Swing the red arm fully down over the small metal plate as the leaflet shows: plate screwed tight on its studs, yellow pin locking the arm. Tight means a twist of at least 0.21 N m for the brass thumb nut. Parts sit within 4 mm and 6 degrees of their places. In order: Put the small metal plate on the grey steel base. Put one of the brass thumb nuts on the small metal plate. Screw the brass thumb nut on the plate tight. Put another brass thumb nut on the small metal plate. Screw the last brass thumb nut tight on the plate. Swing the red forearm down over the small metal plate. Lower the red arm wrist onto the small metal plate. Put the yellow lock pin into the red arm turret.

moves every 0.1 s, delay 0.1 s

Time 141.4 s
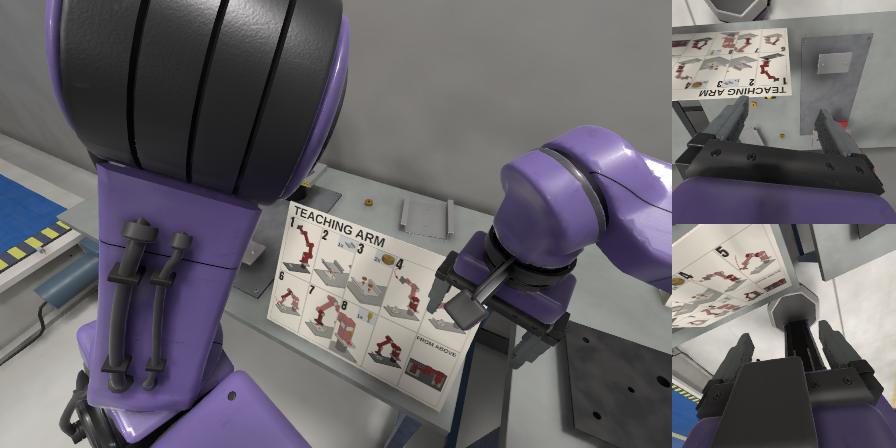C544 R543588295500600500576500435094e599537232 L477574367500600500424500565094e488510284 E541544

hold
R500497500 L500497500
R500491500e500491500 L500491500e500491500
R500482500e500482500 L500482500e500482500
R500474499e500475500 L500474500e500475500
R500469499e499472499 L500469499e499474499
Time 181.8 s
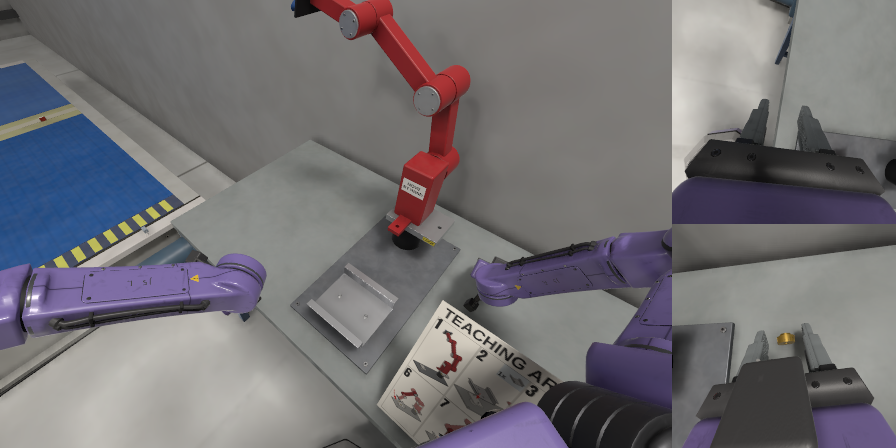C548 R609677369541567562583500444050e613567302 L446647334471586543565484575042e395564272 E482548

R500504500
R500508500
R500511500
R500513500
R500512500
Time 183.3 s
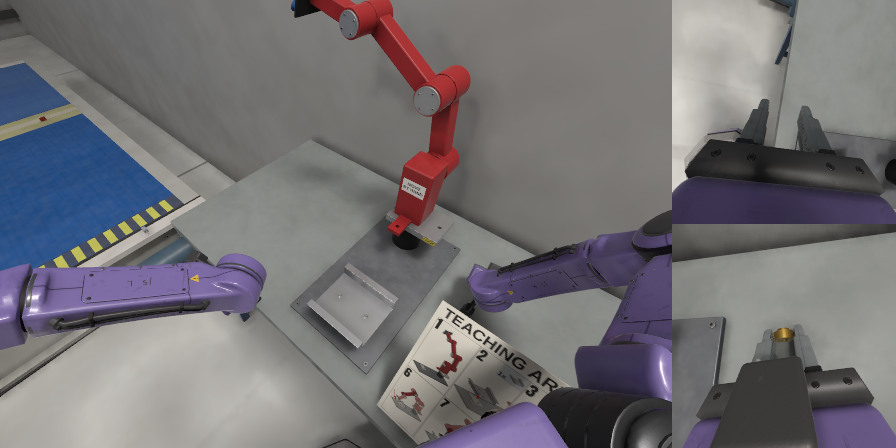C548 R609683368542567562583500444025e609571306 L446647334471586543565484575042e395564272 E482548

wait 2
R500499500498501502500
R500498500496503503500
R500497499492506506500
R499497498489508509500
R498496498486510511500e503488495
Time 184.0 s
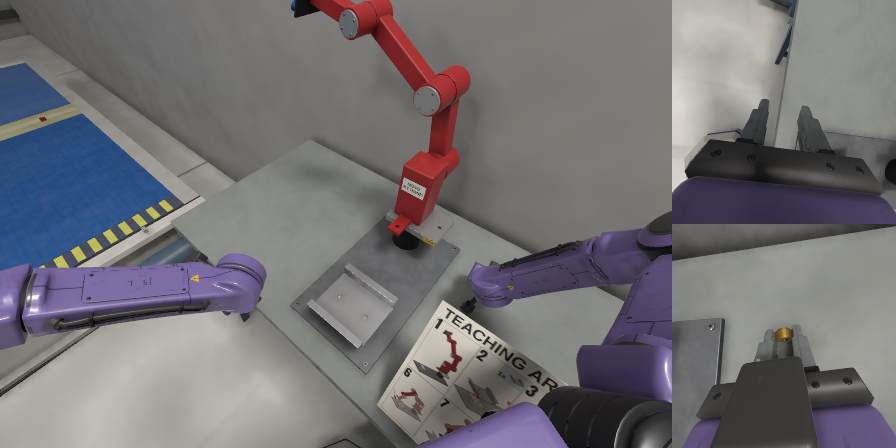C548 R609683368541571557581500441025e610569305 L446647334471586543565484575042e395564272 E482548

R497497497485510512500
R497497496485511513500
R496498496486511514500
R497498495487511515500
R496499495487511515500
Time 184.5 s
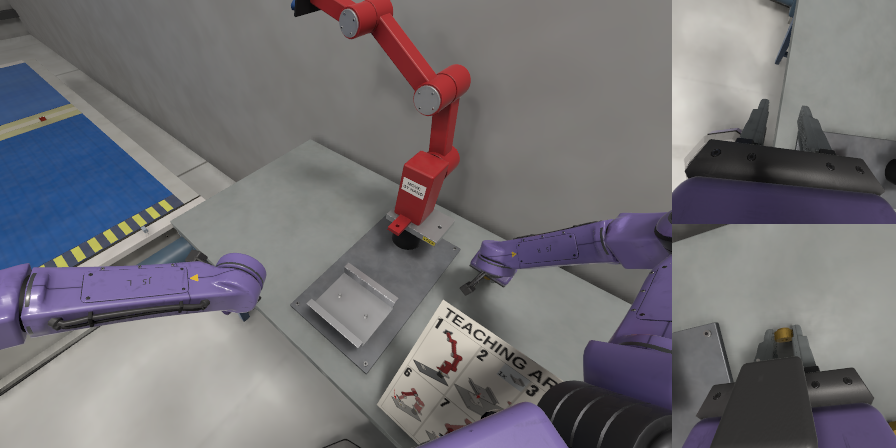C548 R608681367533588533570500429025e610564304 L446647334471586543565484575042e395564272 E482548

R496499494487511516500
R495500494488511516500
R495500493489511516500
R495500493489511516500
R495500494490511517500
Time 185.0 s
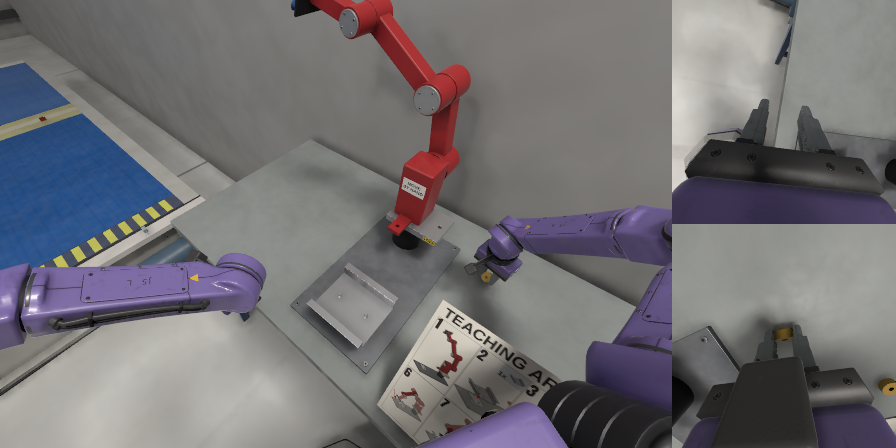C548 R606681364514598510557500418025e612566303 L446647334471586543565484575042e395564272 E482548

R496500494490511518500
R496501494491511518500
R497501495492511518500
R497501496492511518500
R497501496493511518500
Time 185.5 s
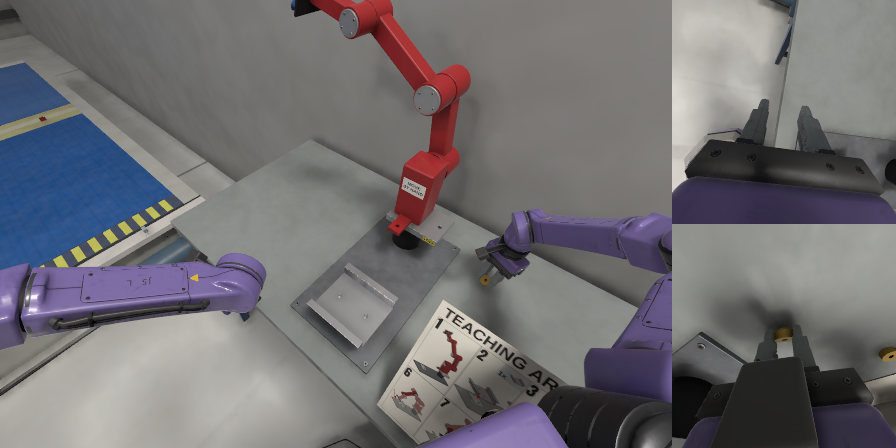C548 R605682362487599494542500409025e614572301 L446647334471586543565484575042e395564272 E482548

R497503497494510518500
R498503497495509517500
R499503499496508513500
R500502500498506509500
R499501500499503505500
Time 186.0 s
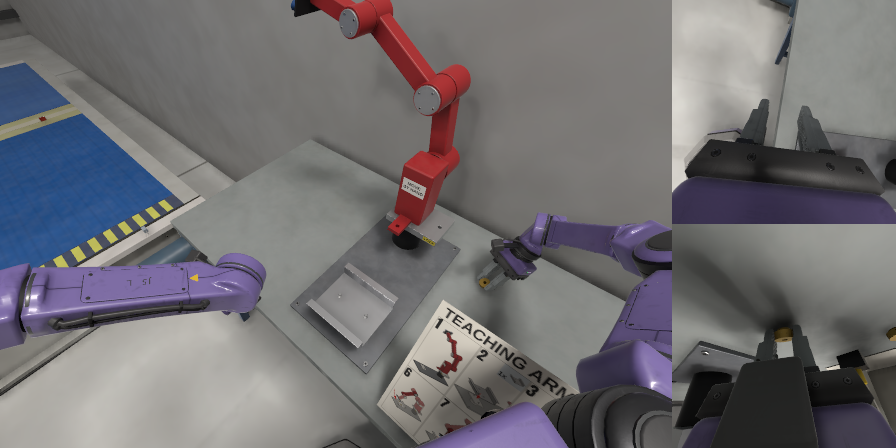C548 R604683360460591489527500404025e612578304 L446647334471586543565484575042e395564272 E482548

R500500499500501502525
hold
hold
R500500500
hold
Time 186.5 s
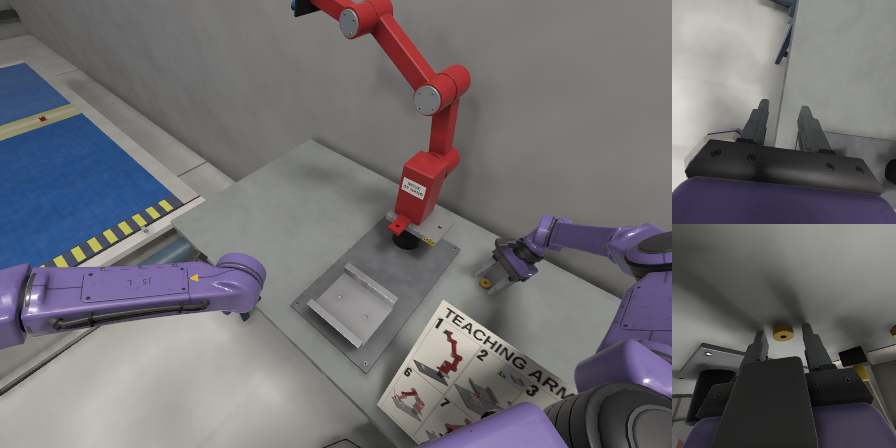C548 R604683360456589489524500403050e611580304 L446647334471586543565484575042e395564272 E482548

R500500500500500498500
R500500499501500494500
R500500499502500489500
R500500499503500485500
R500501500504500482500
R500501501505500480500
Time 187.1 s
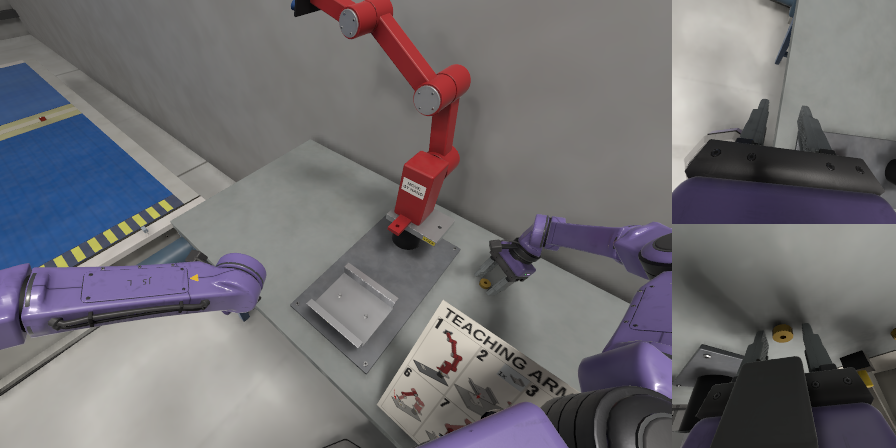C548 R604683360467594491524500403050e613577302 L446647334471586543565484575042e395564272 E482548

R500502501505500480500
R500502501505500481500
R500501500504500485500
R500500500503500490500e494489507
R500500500
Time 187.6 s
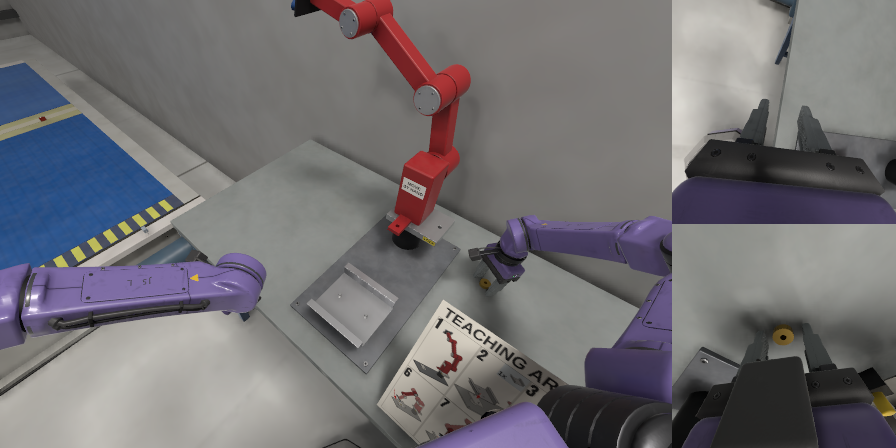C548 R604684360495600499524500403050e614571301 L446647334471586543565484575042e395564272 E482548

hold
R500501500500500499500
hold
hold
hold
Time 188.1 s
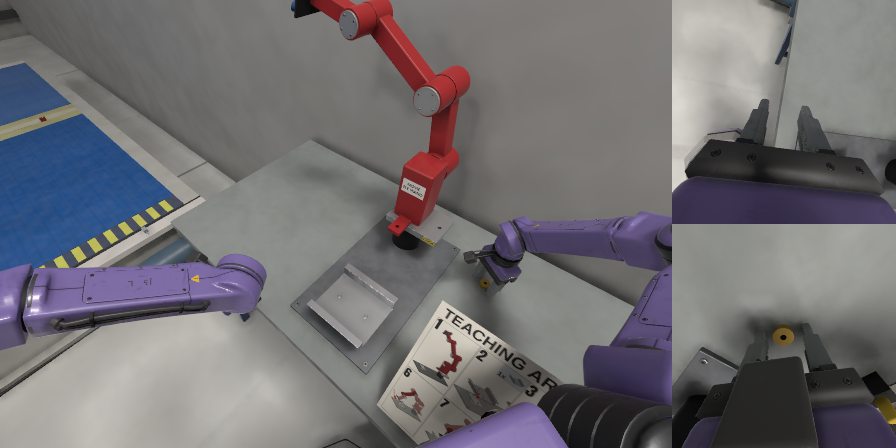C548 R604685360500600500524500403050e612569303 L446647334471586543565484575042e395564272 E482548

R501499500
hold
R502500501
hold
R501500501
R500499500500500500460
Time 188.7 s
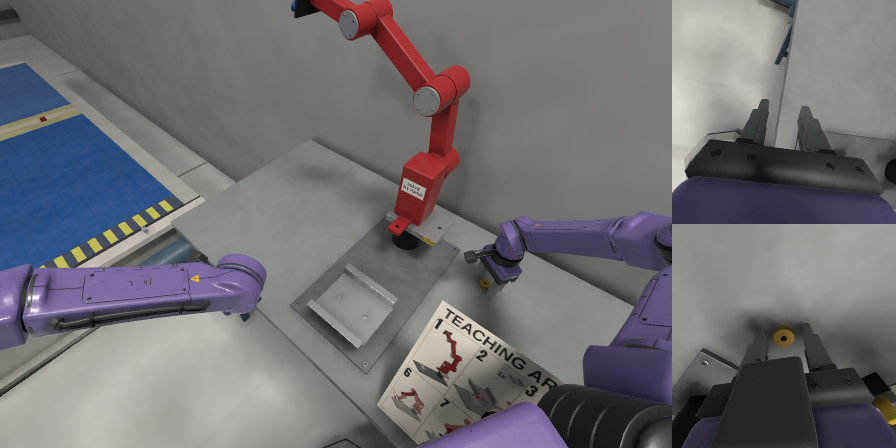C548 R604685361500600500524500403050e612569303 L446647334471586543565484575042e395564272 E482548

R500500500500500500460
R500500500500500500465
hold
R500499500
R500494500500499500500
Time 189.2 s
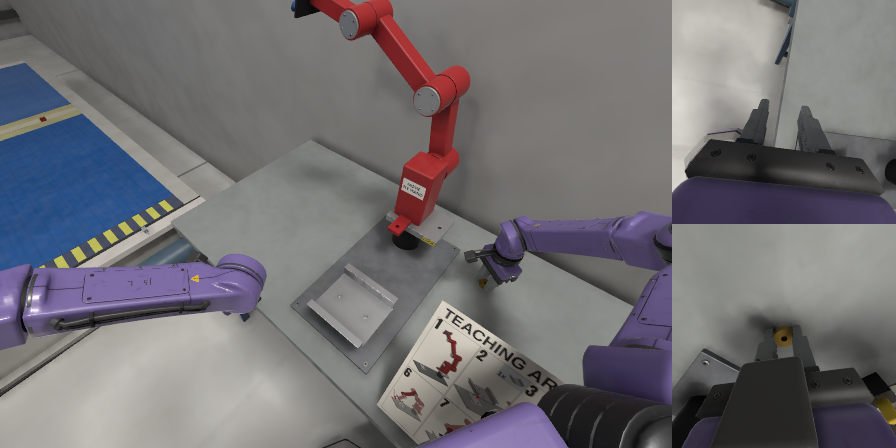C548 R604685361500600500524500403025e612569303 L446647334471586543565484575042e396564272 E482548

R499488499500497500500
R495476499500492500500
R488466497500485500500
R472464496500476500500
R456467493499468500500
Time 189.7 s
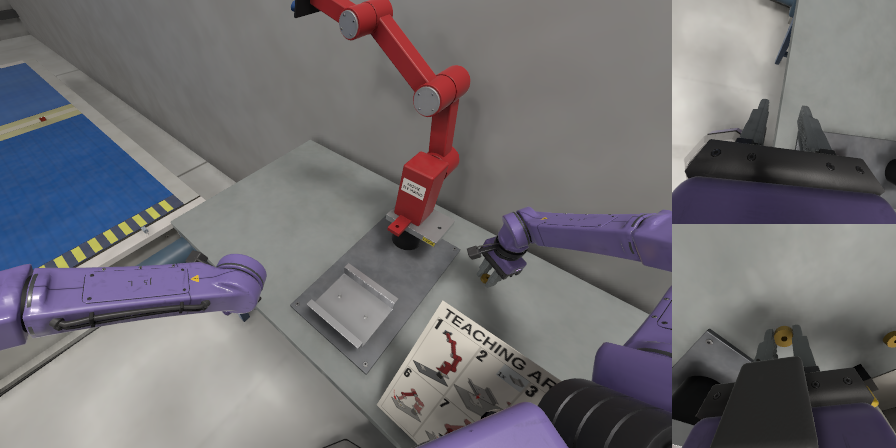C548 R602676360500600501537501407025e615566299 L446647334471586543565484575042e395564272 E482548

R442474491499464500500
R433479489499462500500
R429483488500462500500
R427484488500462500500
R427483488500462501500
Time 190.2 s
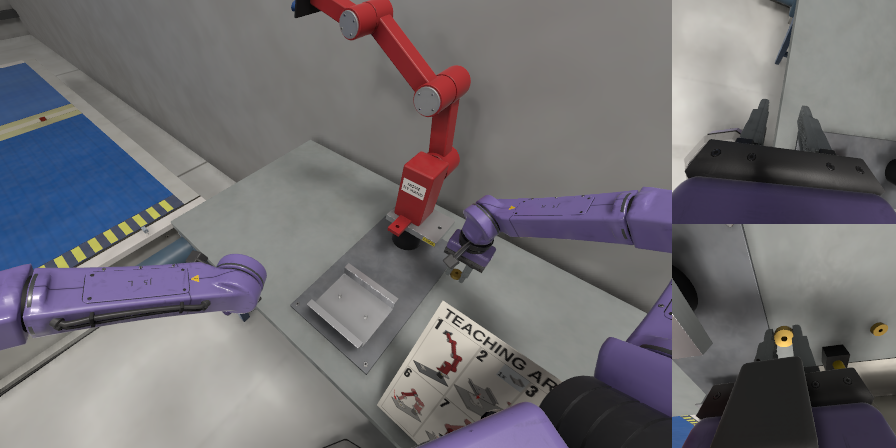C548 R574665356501600500581500441025e612558301 L446647334471586543565484575042e396564272 E482548

R427483488499462501500
R427483488499462501500
R427484488500462501500
R426485488500462501500
R426487488500462501500
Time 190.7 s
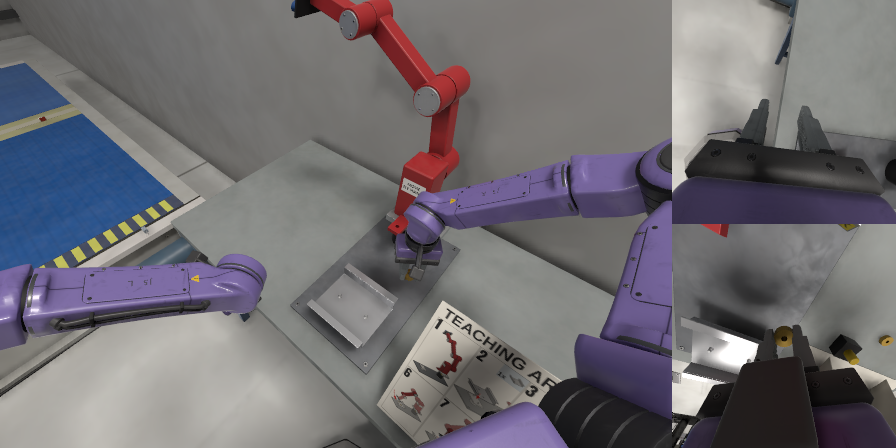C548 R542657350500600500600500498025e596550312 L446647334471586543565484575042e396564272 E482548

R426492488500461501500
R427498489500462501500
R434503491500466501500
R444507491499472501500
R462509494500481501500
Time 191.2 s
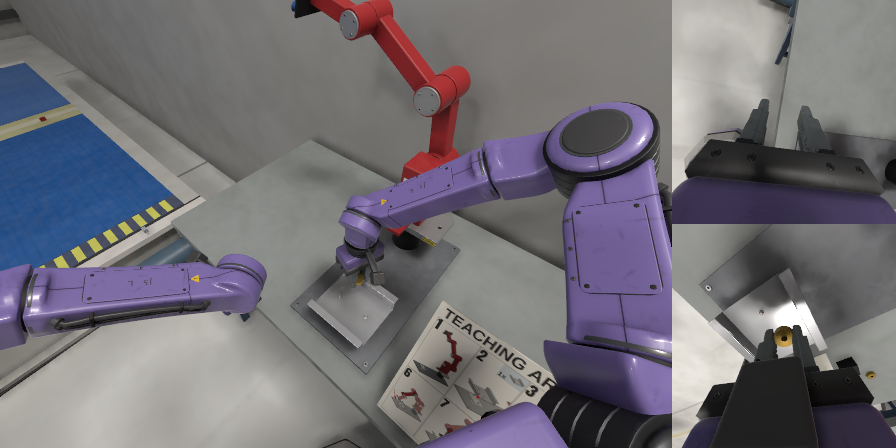C548 R510656345501600500585499553025e574548321 L446647334471586543565484575042e396564272 E482548

R478510496500489501500
R491509499
R497506500
R499503501
hold
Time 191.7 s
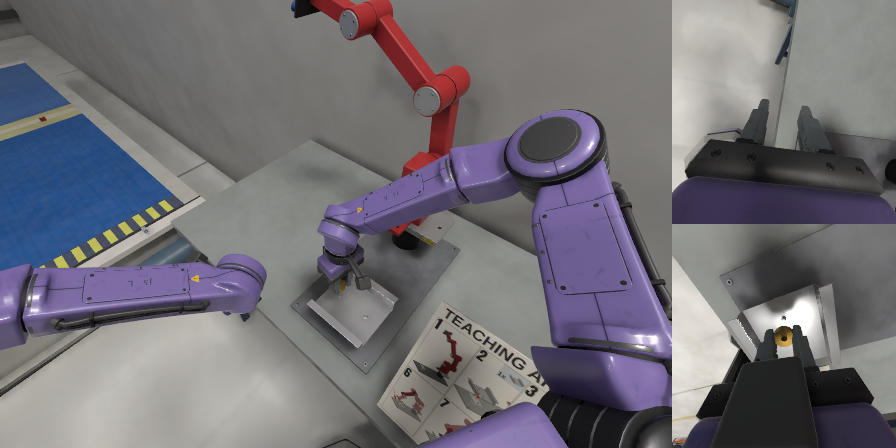C548 R502659344500600500577500564025e565552324 L446647334471586543565484575042e395564272 E482548

hold
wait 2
R500502499
R500506499
R500511500e494504502
R500516500
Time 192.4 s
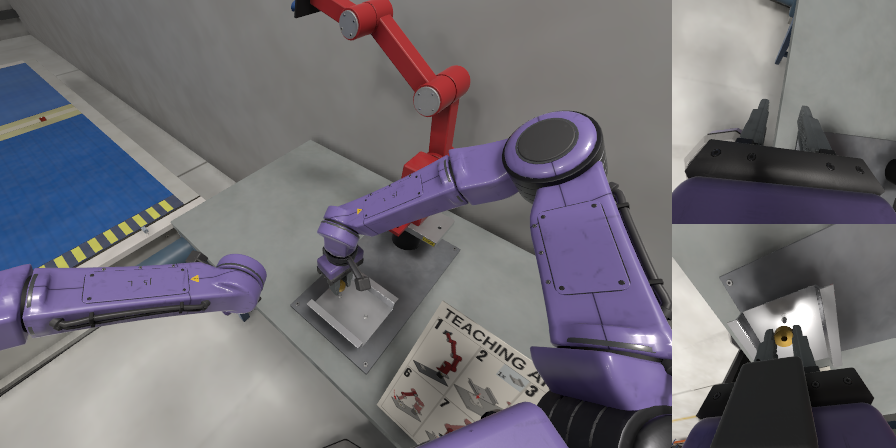C548 R502661344500600500577500564025e564553325 L446647334471586543565484575042e395564272 E482548

R500518500
R501518500
R501515500
R500512500
R500509500
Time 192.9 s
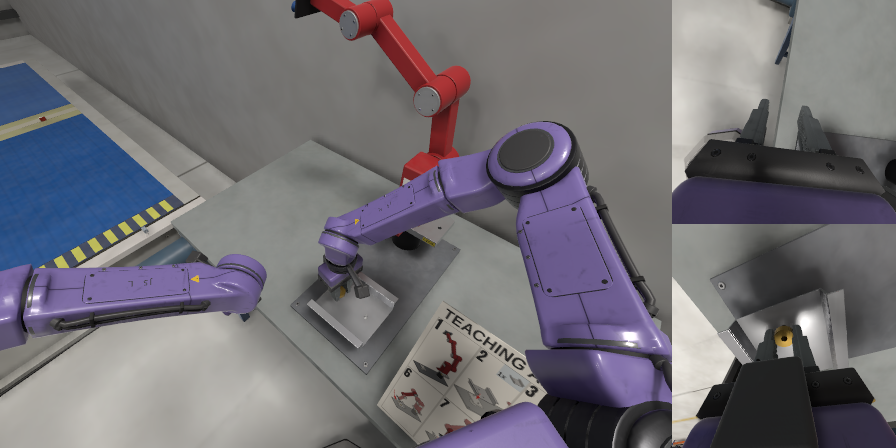C548 R502668344500600500577500564025e562557326 L446647334471586543565484575042e396564272 E482548

R500505500
hold
R499502500
hold
hold
R499502500500523500500
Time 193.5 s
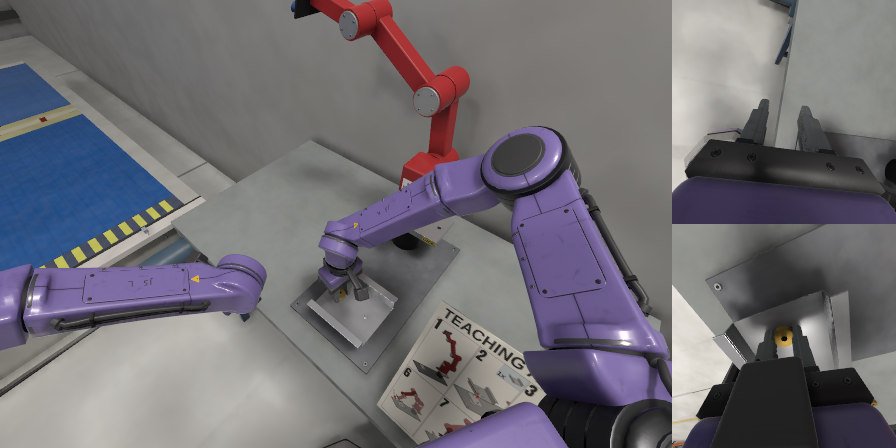C548 R502670344500600500577500564025e561558327 L446647334471586543565484575042e395564273 E482548

R499502500500546500500
R500502500500562500500
R500502500500565500500e498500500
R500502500500566500500
R500502500500566500500
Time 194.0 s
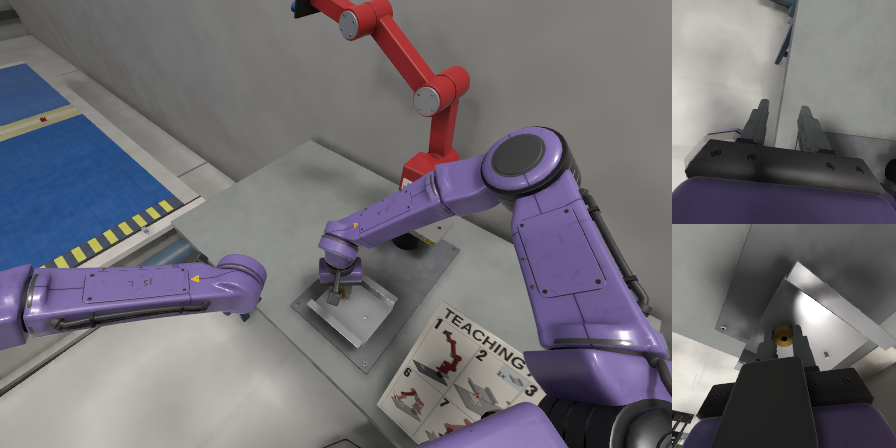C548 R502670344500600500600500494025e561558327 L446647334471586543565484575042e396564273 E482548

R500502500500566500500
R500502500500566500500
R500502500500567500500e498500500
R500502500500567500500
R500502499500567500500
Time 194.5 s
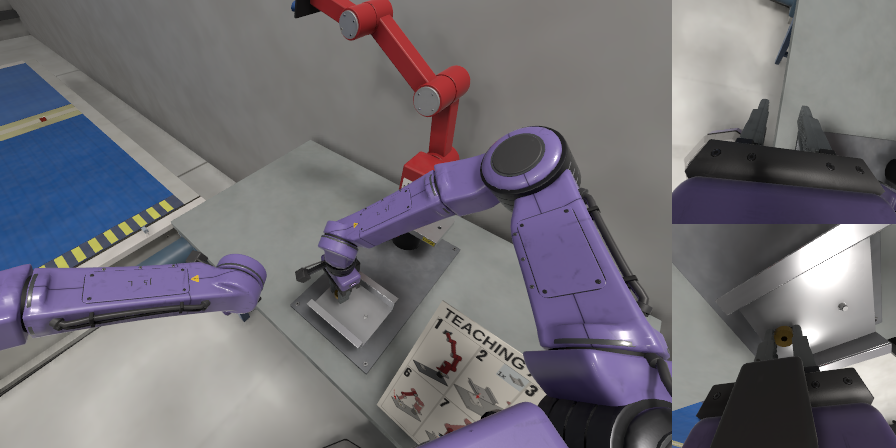C548 R502670344500600500545500411025e561558327 L446647334471586543565484575042e395564273 E482548

R500502499500566500500
R500502499500566500500
R500502499500566500500e498500500
R500502499500567500500
R500502499500567500500
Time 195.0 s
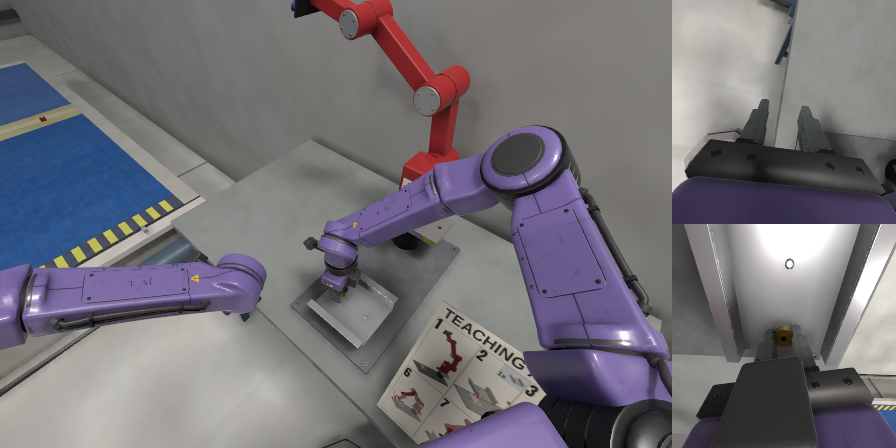C548 R502670344500600500446500416025e561558326 L446647334471586543565484575042e395564272 E482548

R500502499500566500500
R500502499500566500500e498499500
R500502498500566500500
R500502498500567500500
R500502498500567500500
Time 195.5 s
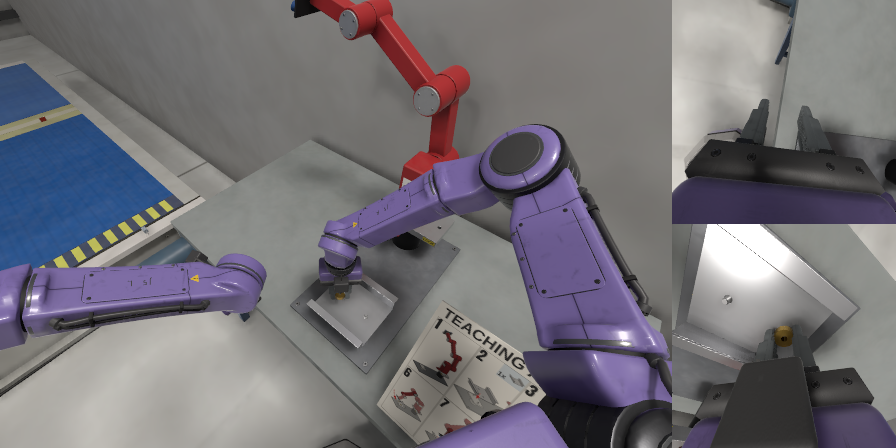C548 R502670344500600500400500504025e560558326 L446647334471586543565484575042e395564272 E482548

R500502498500566500500
R500502498500566500500e498500500
R499502498500566500500
R499502499500566500500
R499502499500563500500
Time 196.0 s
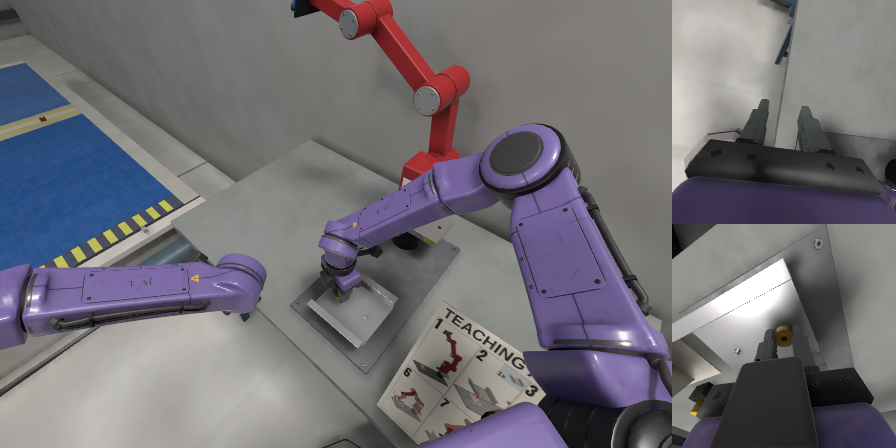C548 R502670344500600500453500588025e560557326 L446647334471586543565484575042e395564272 E482548

R499502499500544501500e498499500
hold
hold
R499502499500501500500
hold
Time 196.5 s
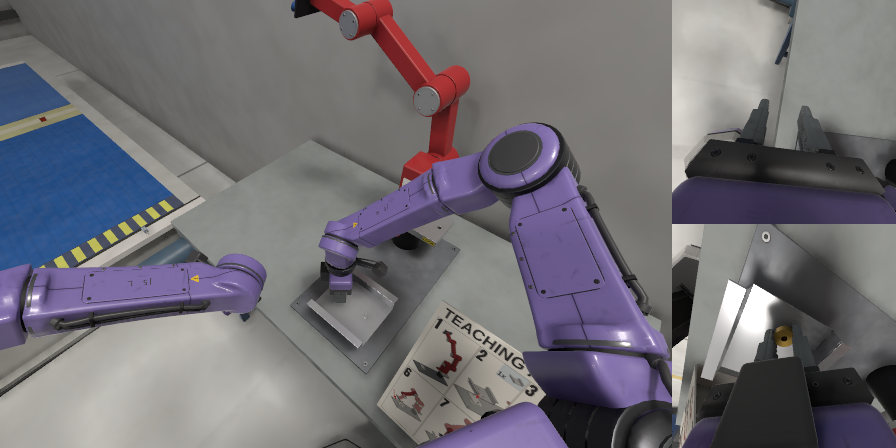C548 R502670344500600500500500600025e560557326 L446647334471586543565484575042e395564273 E482548

R499502499500500500512
hold
hold
hold
R500500500500496500500
R500500500500477500500
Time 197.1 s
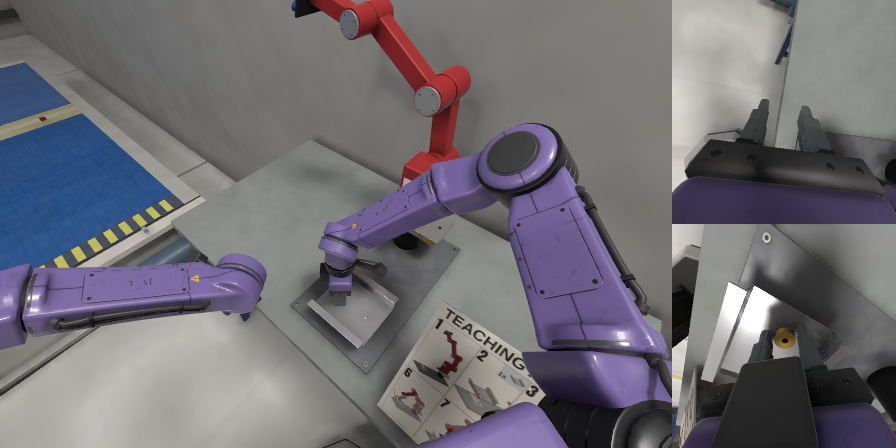C548 R502671344500600500500500600037e559557326 L446647334472586543565484575042e396564272 E482548

R500500500500455500500
R500500500500441500500
R500500500500436500500
R501500499500435500500
R501500500500434500500
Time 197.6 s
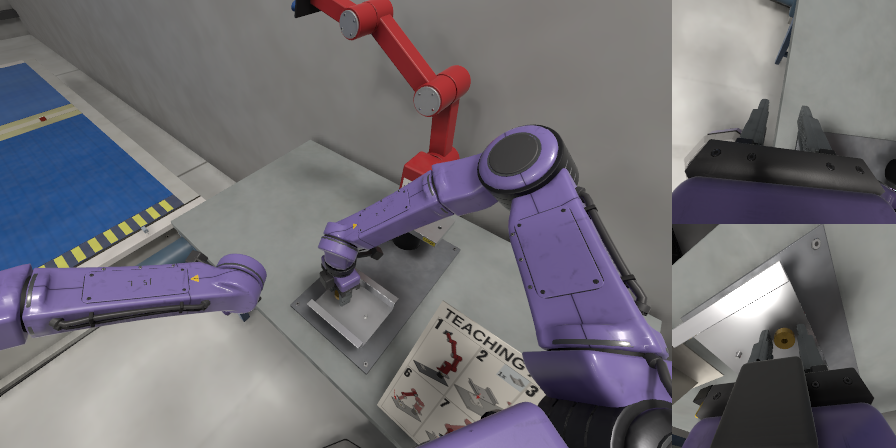C548 R502671344500600500439500579037e560558326 L446647334471586543565484575042e396564272 E482548

R500500500500434500500
R500500500500434500500
R500500500500434500500e499500500
R500500500500434500500
R500500500500435500500
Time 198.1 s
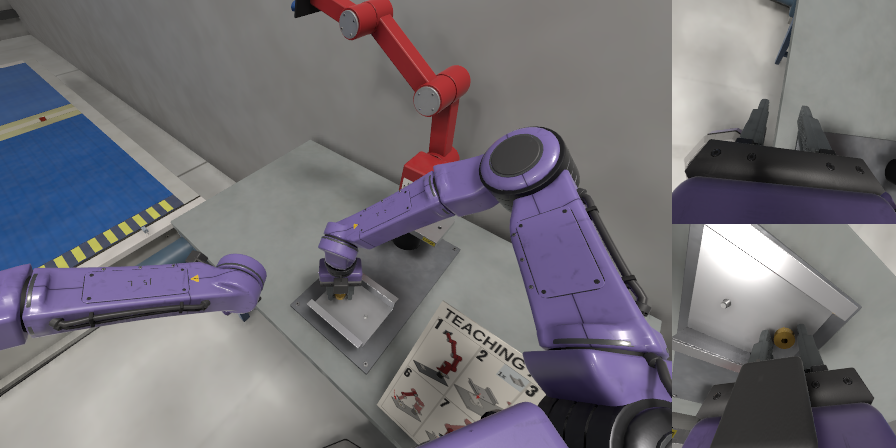C548 R502671344500600500401500487037e561558326 L446647334471586543565484575042e396564272 E482548

R500500500500435500500
R500500499500434500500
R500500500500434500500
R500500500500434500500e498499500
R500500500500435500500
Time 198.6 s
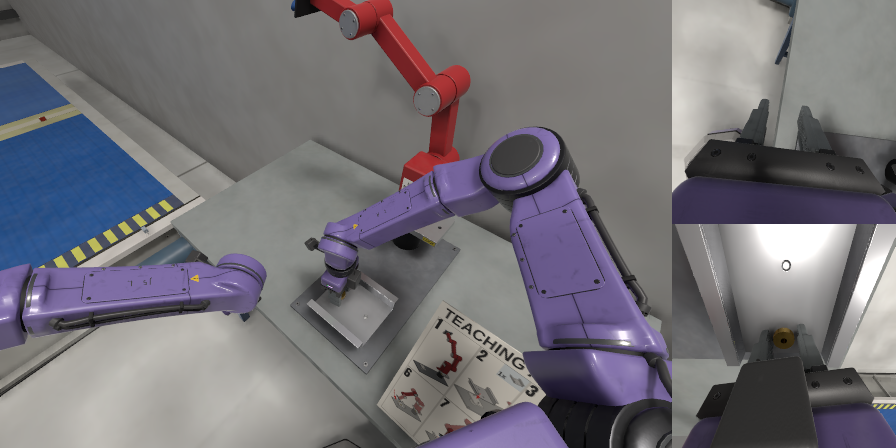C548 R502671344500600500461500408037e561559326 L446647334471586543565484575042e395564272 E482548

R500499500500435500500
R500500499499434500500
R500500500499434500500
R500500500500434500500
R500500500500435501500
